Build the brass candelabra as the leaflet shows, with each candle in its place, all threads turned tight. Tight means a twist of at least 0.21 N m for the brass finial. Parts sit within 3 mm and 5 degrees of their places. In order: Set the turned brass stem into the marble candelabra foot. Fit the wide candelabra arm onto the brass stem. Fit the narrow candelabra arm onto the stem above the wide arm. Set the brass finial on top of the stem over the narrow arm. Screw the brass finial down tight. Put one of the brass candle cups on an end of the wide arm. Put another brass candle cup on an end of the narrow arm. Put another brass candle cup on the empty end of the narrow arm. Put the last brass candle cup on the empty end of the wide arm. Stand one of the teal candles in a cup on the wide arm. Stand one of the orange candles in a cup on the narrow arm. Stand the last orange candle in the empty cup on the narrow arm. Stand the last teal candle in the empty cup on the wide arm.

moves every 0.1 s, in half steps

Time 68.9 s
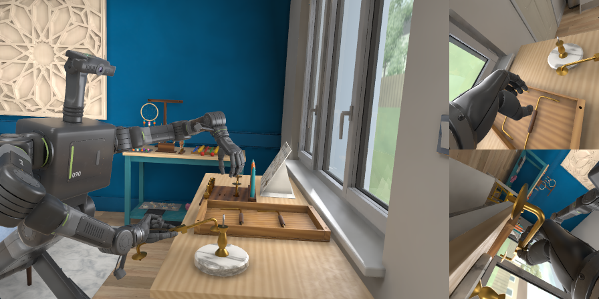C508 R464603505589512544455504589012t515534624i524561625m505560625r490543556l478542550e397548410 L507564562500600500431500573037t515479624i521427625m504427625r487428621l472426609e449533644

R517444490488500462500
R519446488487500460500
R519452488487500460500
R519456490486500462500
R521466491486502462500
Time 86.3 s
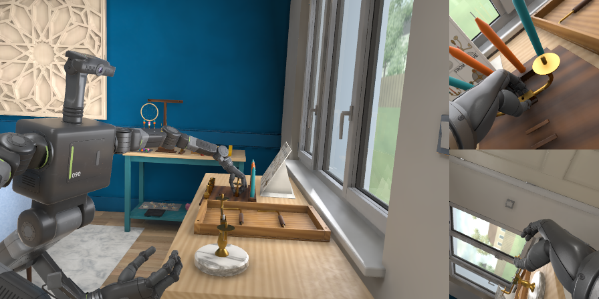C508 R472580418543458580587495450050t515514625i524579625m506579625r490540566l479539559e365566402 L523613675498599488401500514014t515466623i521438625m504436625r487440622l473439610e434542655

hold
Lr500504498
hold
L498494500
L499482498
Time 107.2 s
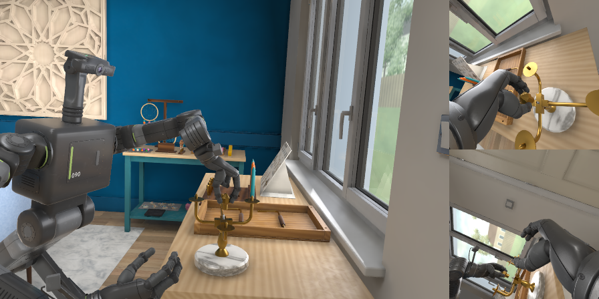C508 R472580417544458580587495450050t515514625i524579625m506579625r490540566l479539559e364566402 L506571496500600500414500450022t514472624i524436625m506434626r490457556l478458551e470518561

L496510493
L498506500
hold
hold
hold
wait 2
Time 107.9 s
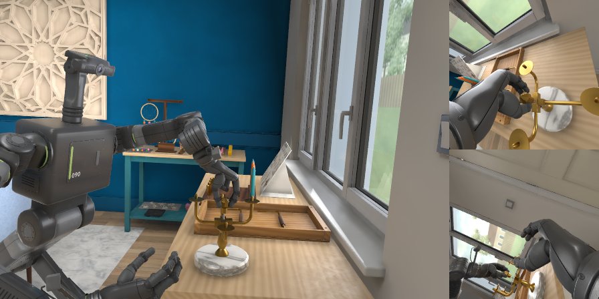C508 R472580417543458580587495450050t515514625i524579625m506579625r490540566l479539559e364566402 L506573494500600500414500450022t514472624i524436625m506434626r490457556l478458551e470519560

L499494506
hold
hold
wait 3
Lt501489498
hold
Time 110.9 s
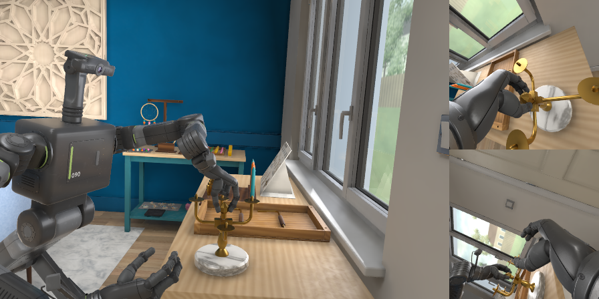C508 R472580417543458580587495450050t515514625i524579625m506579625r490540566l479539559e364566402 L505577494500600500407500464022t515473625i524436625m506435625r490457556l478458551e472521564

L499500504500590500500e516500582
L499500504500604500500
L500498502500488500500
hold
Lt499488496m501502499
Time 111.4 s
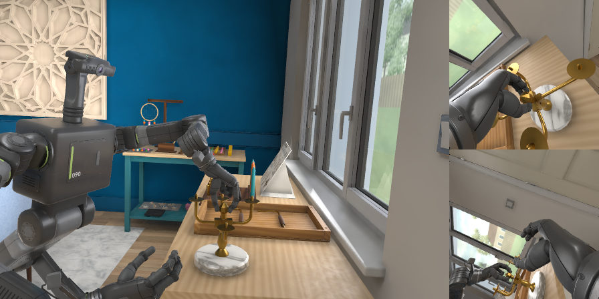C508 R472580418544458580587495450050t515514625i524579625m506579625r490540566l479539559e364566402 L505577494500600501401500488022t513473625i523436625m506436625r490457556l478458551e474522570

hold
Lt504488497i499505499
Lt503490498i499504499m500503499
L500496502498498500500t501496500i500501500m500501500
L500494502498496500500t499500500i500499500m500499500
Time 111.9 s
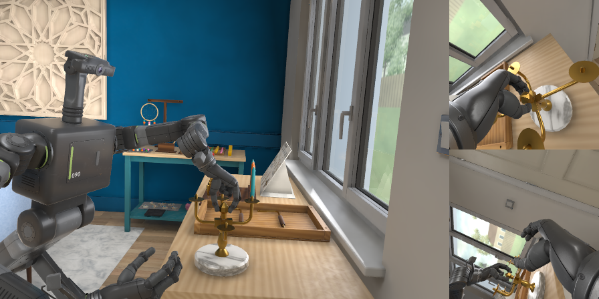C508 R472580418543458580587495450050t515514625i524579625m506579625r490540566l479539559e365566402 L505577494500600500401500487023t513473624i523436625m506436625r490457556l478458551e474522570

L499494504498496500500t500501500
L498496508498496500500t500501500i500498500m500498500
Lt500502500i500497500m500497500
L499498506500498500500t500505500i500495500m500494500r500500501l500500501
Lt501505500i500494500m500494500r500503503l500502504
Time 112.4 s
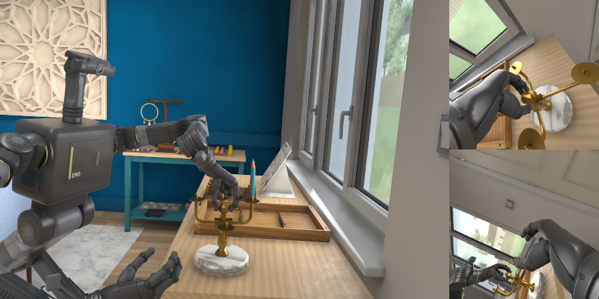C508 R472580417543458580587495450050t515514625i524579625m506579625r490540566l479539559e364566402 L505576495500600499401500484030t513477625i523432625m507431625r490457556l478458551e474522571

Lt502503500r500502506l500501503
Lr500500505l501502505
L497500503t502492500i500506500m500506500r500501507l501501506
L497504503t501486500i500512500m500512500r500501505
L497506503502500500500t501494500i500505500m500505500
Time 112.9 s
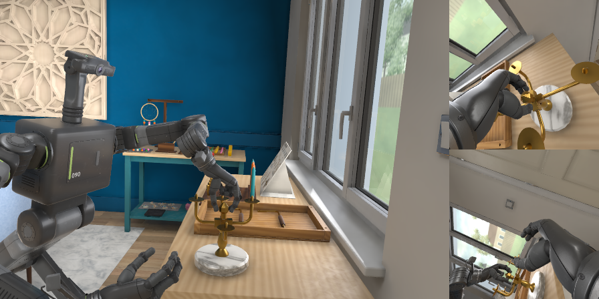C508 R472580417543458580587495450050t515514625i524579625m506579625r490540566l479539559e364566402 L505577495500600499401500484026t515474625i524433626m507433625r490460565l479461559e474522571

Lt500500499i500503500m500505500
Lt501494498i500504499m500502499
L500500502t502483495i499510497m499507497r500499498l500500498
Lt503474492i498514496m499511496r500500497
Lt503471490i498515495m499512495l501500497
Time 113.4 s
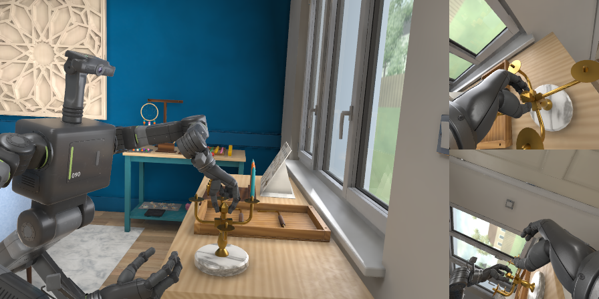C508 R472580417543458580587495450050t515514625i524579625m506579625r490540566l479539559e364566402 L505578495500600500401500484020t514471624i524435626m506437625r490460564l479461558e474523570

Lr500500497
Lt504473490r500500497l501499498
Li497515495l500500498
Lr500500497l500500498
hold
Lr500499497l500499498
L500498502499512498500e500494508
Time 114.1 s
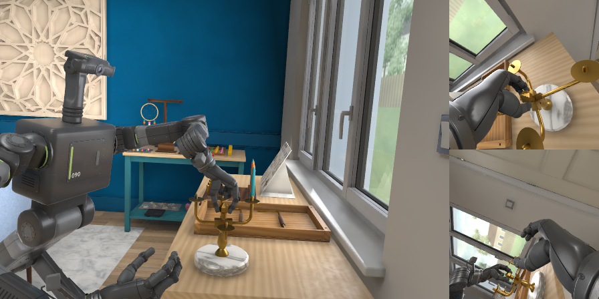C508 R472580417543458580587495450050t515514625i524579625m506579625r490540566l479539559e364566402 L505577495500600500401500484020t514471624i524435626m506437625r490460559l479460554e474523570

L500498502499528498500
L501498502500536500500r500499498l500499498
L501498502500538500500
L501498502500538500500
L501498502500540500500r499499499
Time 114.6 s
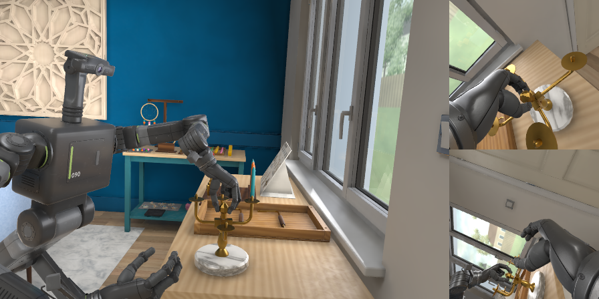C508 R472580417543458580587495450050t515514625i524579625m506579625r490540566l479539559e365566402 L505577495500600500400500508020t515471624i524435626m506438625r490458556l478458551e474523578

L501498502500538500500
L501498502498538500500e501500529
L501498502498538500500
L502498500500538500500
L502498500500538500500
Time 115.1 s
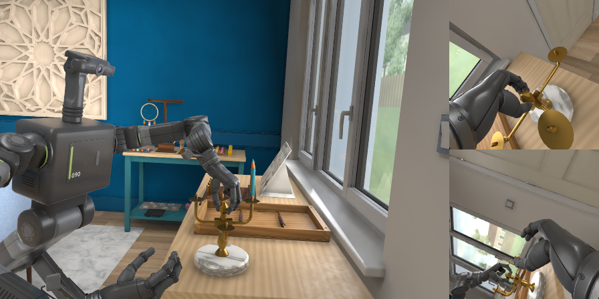C508 R472580417543458580587495450050t515514625i524579625m506579625r490540566l479539559e365566402 L505578495500600500410500543020t515471624i524435625m506438625r490458556l478458551e475524585

L502498500500538500500
L502498500498538500500
L502498500498538500500
L502498500498538500500
L502498500500538500500
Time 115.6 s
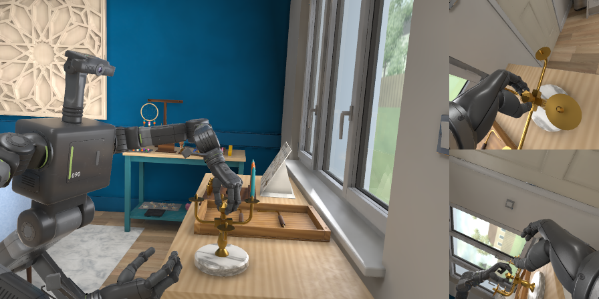C508 R472580417543458580587495450050t515514625i524579625m506579625r490540566l479539559e365566402 L506578495500600500428500570020t515471624i524435625m506438625r490458556l478458551e475527591

L500498500500538500500
L500498500500538500500
L500498500498540500500e501510506
L500498500498538500500
L500498500498526500500
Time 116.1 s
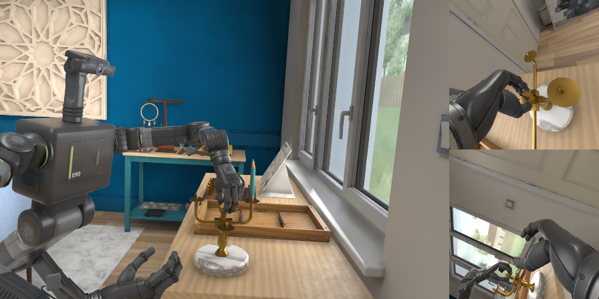C508 R472580417543458580587495450050t515514625i524579625m506579625r490540566l479539559e365566402 L506578495500600500455500589020t515471624i524435625m506438625r490458556l478458551e475530593

hold
Lt502473490i497516495m500509496r500499500
hold
hold
L500498502
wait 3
Lt500482495i499510497m500506498
Lt500496499i500503499m500501499
Lt500501500i500499500m500499500
Lt500501500i500498500m500499500
Lt500501500i499498500m500498500
Lt500502500i499497500m500497500
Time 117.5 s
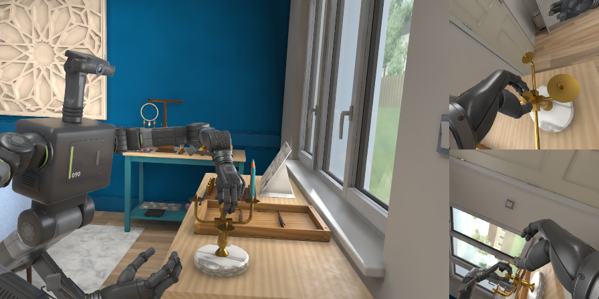C508 R472580417543458580587495450050t515514625i524579625m506579625r490540566l479539559e365566402 L506578495500600500459501591024t515474625i524433626m506437625r490457556l478458551e475531593

Lt500506500i500494500m500493500r500501502l500501501
Lt500508499i500493499m500491500r500500504l500502504
Lt500506500i501495500r500501504l500501503
Lt500502500r500502506l501501505
Lm500498500r500502505l501501504
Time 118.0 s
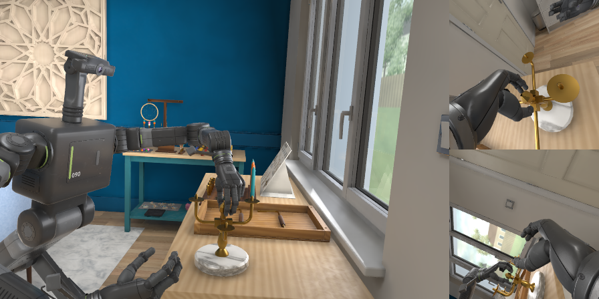C508 R472580417543458580587495450050t515514625i524579625m506579625r490540566l479539559e365566402 L506578495500600500459501591040t515482624i524426626m506427625r490459561l478460555e475531593

Lr500501504l501501504
Lr500500502
Lr500500502
Ll500500501
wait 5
L498500501502492500500
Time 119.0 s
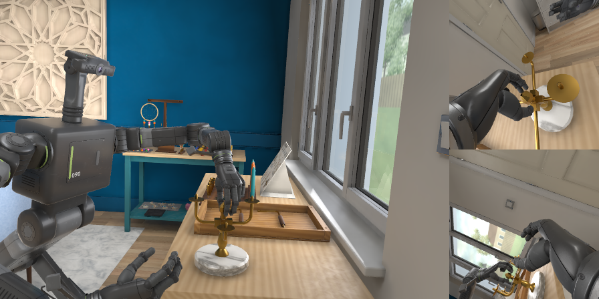C508 R472580417543458580587495450050t515514625i524579625m506579625r490540566l479539559e365566402 L506578495500600500459501591040t515481625i524426626m506426625r490460566l478461560e475531593

L496500501502482500500
L496500501500460500500
L498498501500440500500
L498498501500422500500
L498498501500410500500e497466452
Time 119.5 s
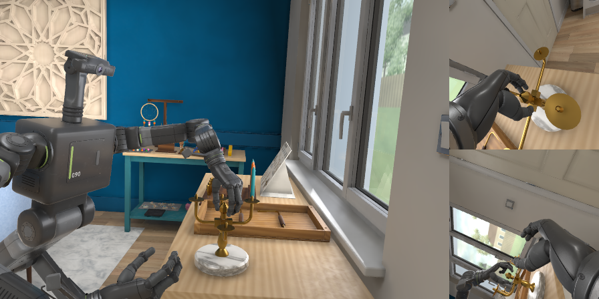C508 R472580417543458580587495450050t515514625i524579625m506579625r490540566l479539559e365566402 L505578495500600501423499563040t515481625i524426626m506426625r490460566l478461560e475527590

L500498502500402500500
L500496502500400500500
L500498502500400500500
L500498502500402500500e489494409
L500498502500412500500
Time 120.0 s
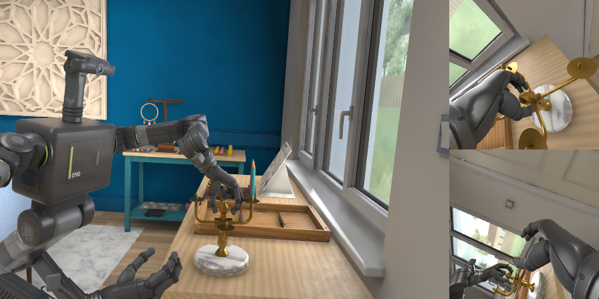C508 R472580417543458580587495450050t515514625i524579625m506579625r490540566l479539559e365566402 L506578494500600500401499485040t515481625i524426626m506426625r490460566l478461560e474522572

L498498501500424500500t500497500i500504500m500502501
L497498503500444500500t500494500i500506500m500504501
L497498503500462500500i500507500m500505500e489498460
L499498504500480500500t500495500i500507500m500506500
Lt500495500i500507500m500506500
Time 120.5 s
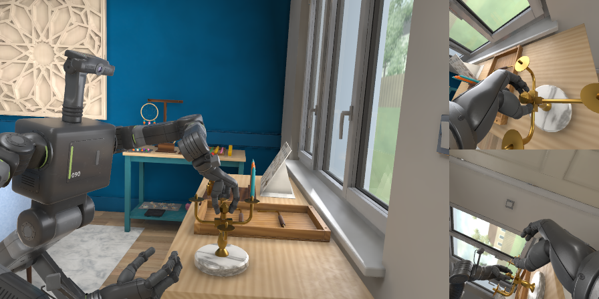C508 R472580417543458580587495450050t515514625i524579625m506579625r490540566l479539559e365565402 L505578494500600500414500450028t515476625i524434626m506432626r490460566l478461560e471522560

Lt500500499i500507500m500505500
L500498502t500501500i500507500m500506500
Li500501499m500506499
Lm500506500
L498498501500502500500t501494499i499505498m500501499
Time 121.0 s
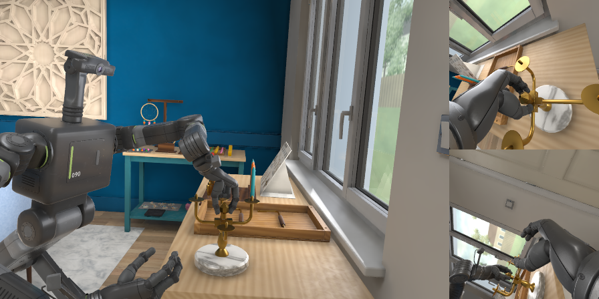C508 R472580418543458580587495450050t515514625i524579625m506579625r490540566l479539559e365565402 L506578495500600500414500450025t515477625i524437626m506438626r490460566l478461560e471522560

L498498501500510500500t501490498i499508498m500502498r500500497l501499498
L498498501500522500500t501489497i499509498m500504497
L498498501500544500500t500491498m500504498r500500497l501500497
L498498501500568500500t500492498r500500497l501500498
L499496504500590500500r500500497l500500498
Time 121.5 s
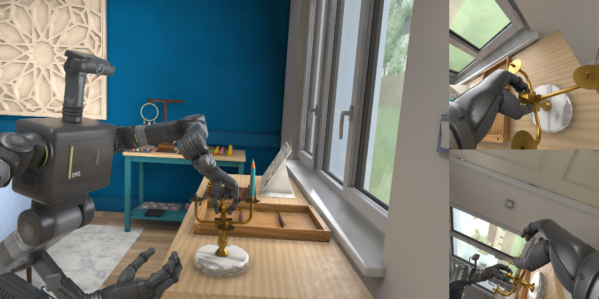C508 R472580417543458580587495450050t515514625i524579625m506579625r490540566l479539559e365565402 L505578494499600500401500483022t515475624i525439626m506437625r490460562l479461556e473522567

L497496503498606500500r500500497l500500498e513502592
L497498503498612500500t501491498r500500497l500500498
L497496503498612500500t501489498m500505498l500499498
L499498504500606500500i498509498r500499497l500499498e503520564
L499496504500598500500t501489498l500499498
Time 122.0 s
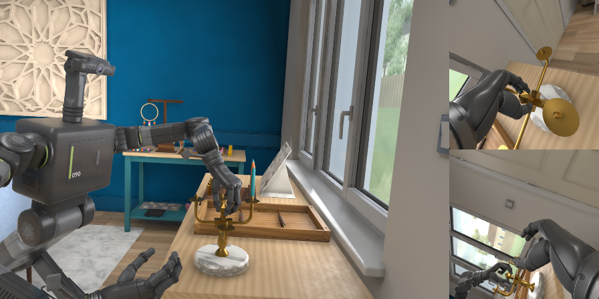C508 R472580417544458580587495450050t515514625i524579625m506579625r490540566l479539559e364565402 L505578494500600501422499563022t515474624i525438626m506437625r490460559l478460553e475525588

L499496504498592501500l500499498
L499496504498590501500r500499499
L501496504498590501500
L501496504500592500500e507562471
L501496504500596500500i498510497r499499499e504576448
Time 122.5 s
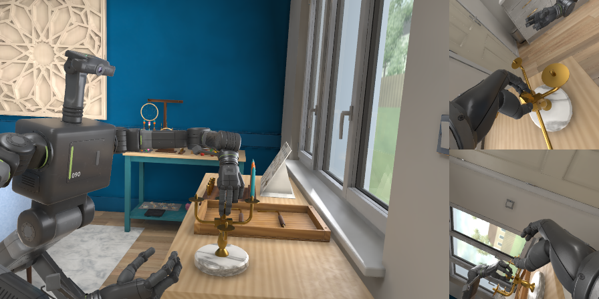C508 R472580417544458580587495450050t515514625i524579625m506579625r490540566l479539559e364566402 L505578494501600501497499600022t516474624i525438627m506437625r490458557l478459551e476535590

L501498504500594502500
L499498504499588504500
L499496504500574502500
L499496506500554502500t499490498
Lt499495499i499505499m500502499
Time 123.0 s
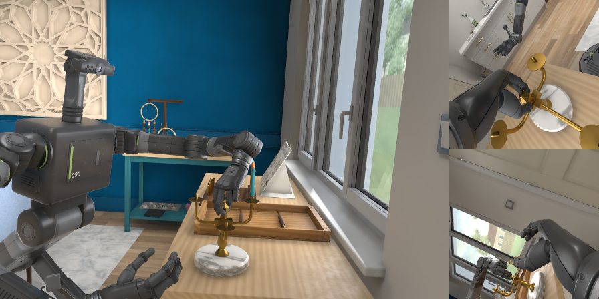C508 R472580417543458580587495450050t515514625i524579625m506579625r490540566l479539559e365565402 L505578494500600500553500585022t516474624i525438627m506437625r490458556l478459551e476542574

L501496506500500500500t501500500i500499500m500499500
L501496506500482500500t501501500
L499498504500472500500t500502500i500499500m500499500
L499498504500470502500t500503500i499499500m500499500
L499498504500470502500t500504500i499498499m500497499
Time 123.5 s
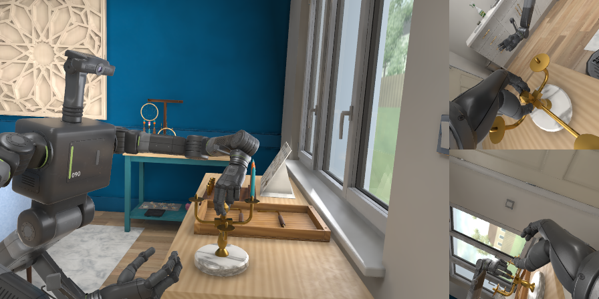C508 R472580417543458580587495450050t515514625i524579625m506579625r490540566l479539559e365565402 L505578494500600500541500591027t516476624i525434627m507434626r490458556l478459551e476543578

L499498504500472500500i499493498m500495499r500502503l500501503
L498498501500472500500t499500500i499493498r500502506
L498498501500456500500t499498500i499496499m500498500r501502506l501503504e501490537
L500500502500428500500i499500500r500500503l501501505
L499498504500410500500i500502500r500500502
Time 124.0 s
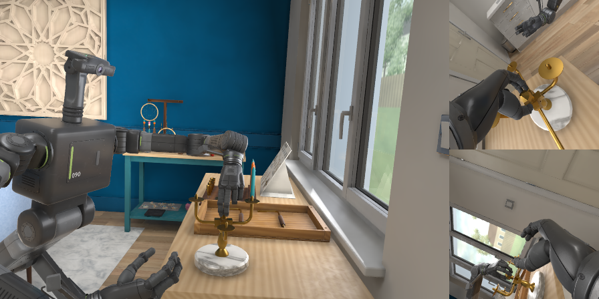C508 R472580417543458580587495450050t515514625i524579625m506579625r490540566l479539559e365566402 L506578494500600501499499600032t515477624i523429625m507430625r490460562l479461557e476541587

L497496503500404500500r500500502
L498496501500404500500r500500502l500500502
L498498500498402500500r500500502
L498498501498402501500r500500502
L500496502498398500500
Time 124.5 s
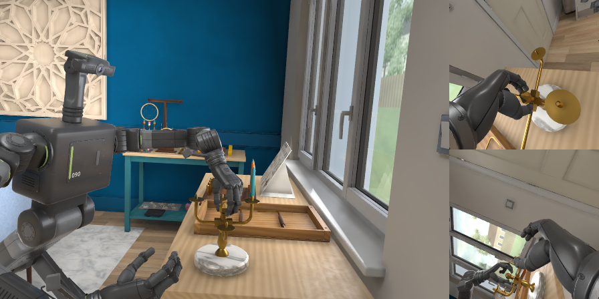C508 R472580417543458580587495450050t515514625i524579625m506579625r490540566l479539559e365566402 L505578495499600500426499567032t515476624i524430625m507430625r490460565l478461560e476535591

L500496502500390500500
L500498500500382500500
L500498500500380500500e492486395
L500498502500384500500
L499496504502396500500
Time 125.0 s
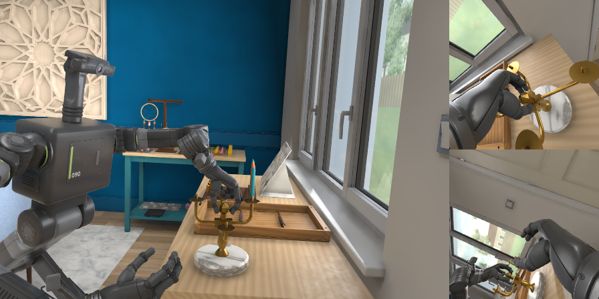C508 R472580417543458580587495450050t515514625i524579625m506579625r490540566l479539559e365565402 L506578494500600499401500486032t515477624i524430625m507430625r490460566l478461560e475531571

L497498503502414500500i500504500m500504500e479490415
L497500503502438500500e480476438
L497498503500460500500i500504500m500504500
L497498503i500504500m500504500e492490480
L499498504500494500500i500504500m500504500
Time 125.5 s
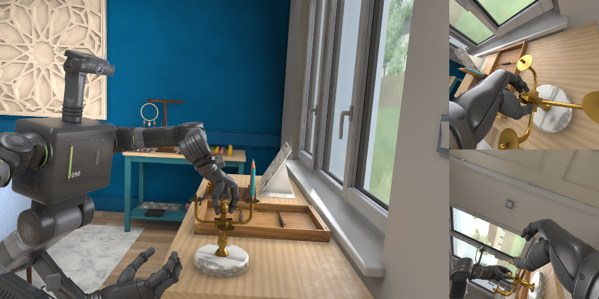C508 R472580417543458580587495450050t515514625i524579625m506579625r490540566l479539559e365565402 L505578495500600500419500441027t515476624i524435625m507435625r490460566l478461560e472528558

Li500504500m500499500
L498498501i500505500
Lt500497500i500501500m500501500
L498498501500508500500t500493499i499502499m499505499r500500498l501500498
L497498503500518500500t500492499i499503499r500500497l501500497
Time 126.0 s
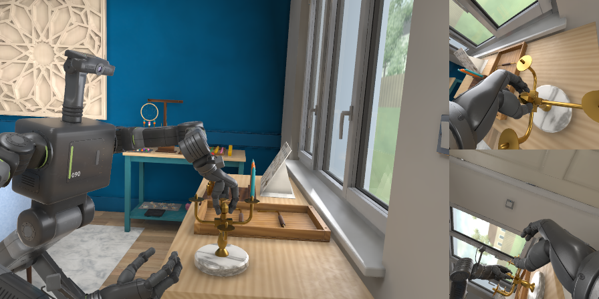C508 R472580417543458580587495450050t515514625i524579625m506579625r490540566l479539559e365565402 L505578494500600500417500444023t515474624i524437625m506435625r490460565l479461559e471528558

L499498504500542500500t500495499i499503499
L500498502500566502500t500494499r500500497l500500497
L499498504500590502500i499504499r500500497e517494582
L499498504498606500500t499493498m500504499l501499498
L499498504498616500500t498492498r500500497l501499498e512506604
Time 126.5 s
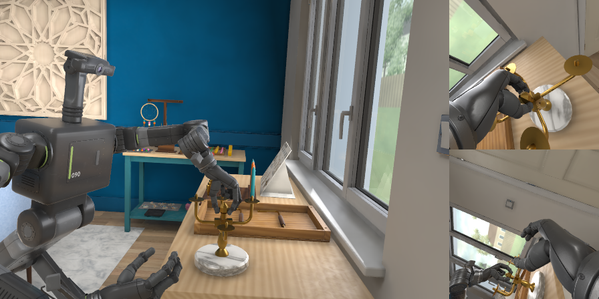C508 R472580417543458580587495450050t515514625i524579625m506579625r490540566l479539559e364566402 L505578494500600500400500509022t517473624i523437625m506436625r490460560l479460555e475527574

L499498504498620500500t498491497i500505498m500505498l501499498
L499496504500614500500r500499497l500500498
L499498504498606500500l500500498e500516562
L501496504498598500500t497492498l500499498
L501496504498594500500
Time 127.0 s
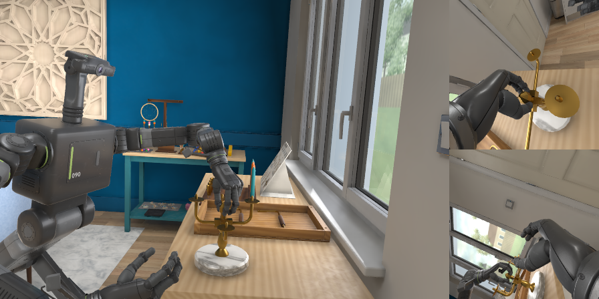C508 R472580417543458580587495450050t515514625i524579625m506579625r490540566l479539559e364566402 L505578494500600501447499585021t517473624i524437625m506436625r490459557l479459552e475531591

L501496504500594502500r499499499l500499499
L503496505500594502500
L503496503498594501500e505552454
L503496503498594501500t496492498r500498499
L503496505498590501500
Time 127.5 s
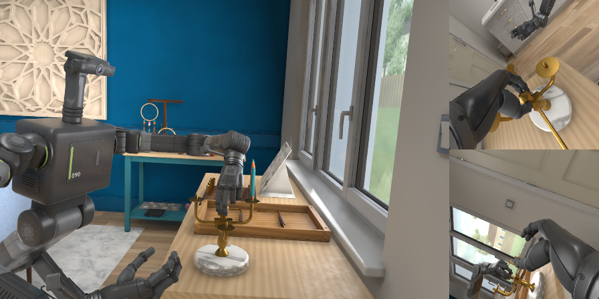C508 R472580417543458580587495450050t515514625i524579625m506579625r490540566l479539559e364566402 L505578494500600501524499597022t516473624i524437625m506436625r490458556l478458551e476541585

L501496502500580500500
L501496502500560500500
L501496502500536500500t498495499i499503499m500504499
L501496502500508502500t500499500i500501500m500501500
L501496502500478500500t500501500i500499500m500499500
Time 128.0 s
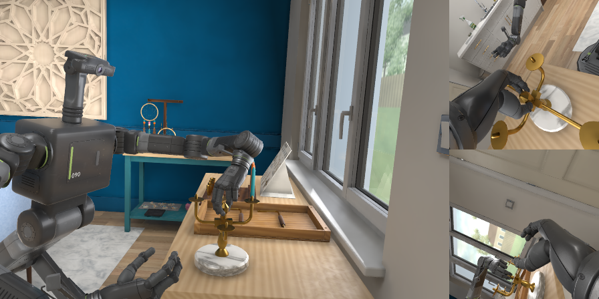C508 R472580417543458580587495450050t515514625i524579625m506579625r490540566l479539559e365566402 L505578494500600500555500584023t517474624i525436625m506435626r490457556l478458551e476542573

L501496504500448500500t500501500i500499500m500498500
L501498504500426500500t500502500i500498500m500498500
L499498504500410502500t500502500m500498500
L500498502500402500500t500501500e499478564
L498496501500402500500
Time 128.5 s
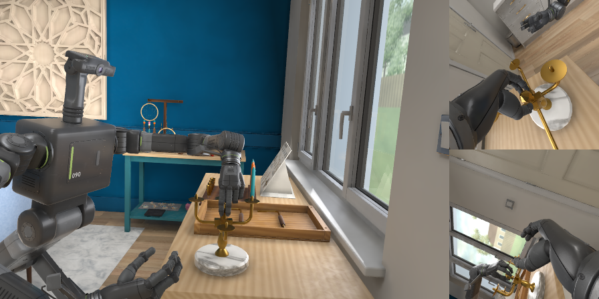C508 R472580418543458580587495450050t515514625i524579625m506579625r490540566l479539559e364566402 L506578495500600501489499599028t516476624i525433625m506432626r490457556l478458551e476541588

L496496501498404500500t500499500
L498498501498404501500
L500498502498402501500
L500498502500398500500i500498500m500498500r500501501l500501501
L498498501500392500500r500501502
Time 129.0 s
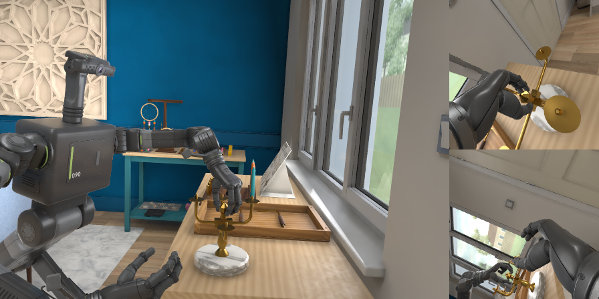C508 R472580417543458580587495450050t515514625i524579625m506579625r490540566l479539559e365566402 L505578495500600500418499558029t516475624i525432625m506431626r490457556l478459551e476534589

L500496500500386500500
L500498502500384500500t499500500r500501502l500500502
L500498502500390500500i499499500r500502503
L500498502502402500500
L499498504502418500500t499500500i499505500m500505500r500501507l501502507e483490416
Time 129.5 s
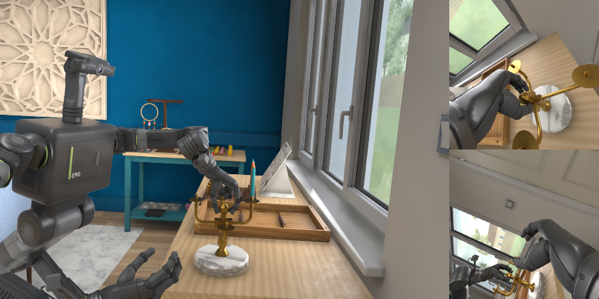C508 R472580417543458580587495450050t515514625i524579625m506579625r490540566l479539559e364566402 L505578494500600499404499472031t515476624i524431625m506430626r490460560l478459554e475532569

L497498503502440500500m500506500e484482439
L497496503500460500500i500505500l501501505e487480460
Li500506500m500506500
Lt501498500i500501500m500502499
Lt501494499i499503499m500503498r500500499l500500499
Lt501490498i499504498m500504497r500500497l500500497
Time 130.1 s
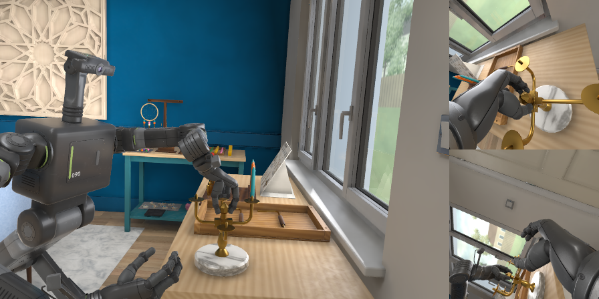C508 R472580418543458580587495450050t515514625i524579625m506579625r490540566l479539559e365565402 L506578495500600500414500450025t515476624i524436626m506436626r490460566l479461560e473529561

L498498501500500500500t501489498i499506498m500505498l501500497
Li499507498m500506498r500500497
L498498501500504500500t501490498r500500497l501499497
L500498502500512500500
L500498502500528500500r500500497
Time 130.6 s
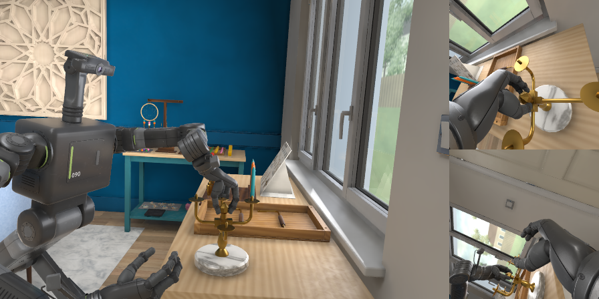C508 R472580417543458580587495450050t515514625i524579625m506579625r490540566l479539559e365565402 L505578494500600500412500453022t515473624i524437625m506436625r490460561l479460555e473529561

L500498502500552500500m500506498r500499497l500500498
L499498504500576500500e514496569
L499498504500596500500r500499497l500500498
L497498503500606500500e511504593
L497498503498614500500
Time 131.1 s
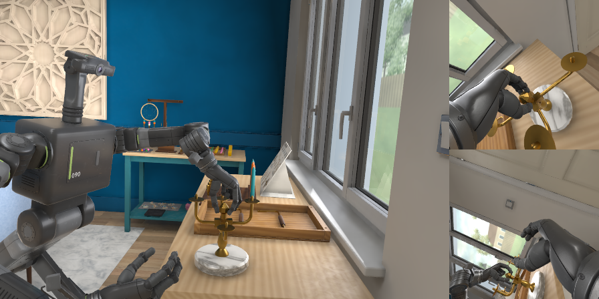C508 R472580417543458580587495450050t515514625i524579625m506579625r490540566l479539559e364566402 L505578494500600501401499517022t516474624i524437625m506437625r490459557l479460552e476529578

L497498503498612501500t499490497r499499499l500499499
L499498504498608501500e499518564
L499498504500602500500
L499496504498598500500r500498499l500499499
L499498504498594501500
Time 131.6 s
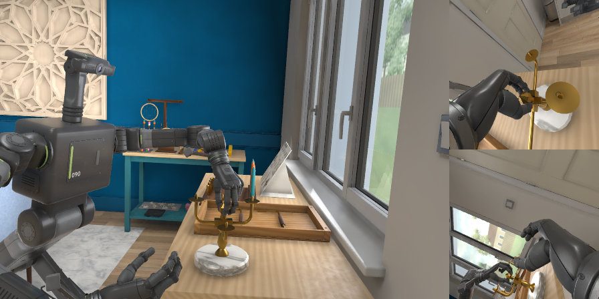C508 R472580417544458580587495450050t515514625i524579625m506579625r490540566l479539559e364565402 L505578494500600501452499588022t516473624i524436625m506436625r490458556l478459551e476534592

L501498504500594502500
L501496504500596500500e505544454
L501496504500596502500
L501498504500590502500t498491498
L499498504500580502500
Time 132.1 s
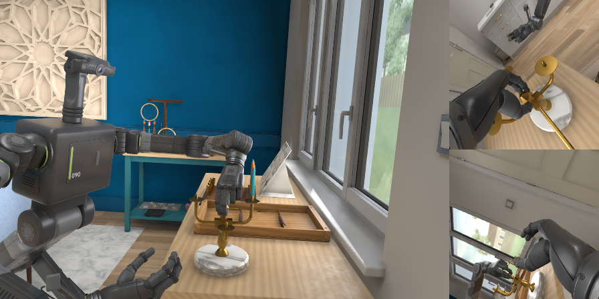C508 R472580417543458580587495450050t515514625i524579625m506579625r490540566l479539559e364566402 L505578494500600501523499597022t516473624i524436626m506436625r490457556l478458551e476542582

L499498504500562502500
L501498504500538502500t498494499i499505499m500503499
L501496504500510500500t500499500i500501500m500501500
L501498504502482500500t500501500i500499500m500499500
L501498504502454500500t500501500i500499500m500499500
